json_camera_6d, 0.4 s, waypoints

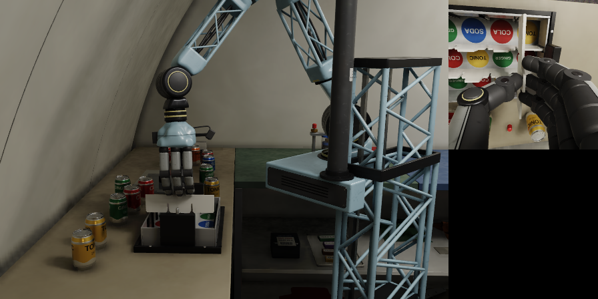R -119 101 1233, 5 100 7, -5 7 -100, 0, tips 0 -12 175, 30 6 176, 0 10 179, -30 4 176. Base. Camera 1362, 0 -98 -22
{"arm": {"position": [-0.119, 0.101, 1.233], "rotation": [0.997, -0.050, -0.050, -0.047, 0.073, -0.996], "gripper": 0.000, "thumb": [0.000, -0.012, 0.175], "index": [0.030, 0.006, 0.176], "middle": [0.000, 0.010, 0.179], "ring": [-0.030, 0.004, 0.176]}, "base": [0.000, 0.000, 0.000]}

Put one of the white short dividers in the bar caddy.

{"arm": {"position": [-0.118, 0.123, 1.241], "rotation": [0.998, -0.046, -0.048, -0.046, 0.054, -0.997], "gripper": 0.000, "thumb": [0.000, -0.006, 0.173], "index": [0.030, 0.007, 0.176], "middle": [0.000, -0.001, 0.174], "ring": [-0.030, 0.004, 0.176]}, "base": [0.000, 0.000, 0.000]}
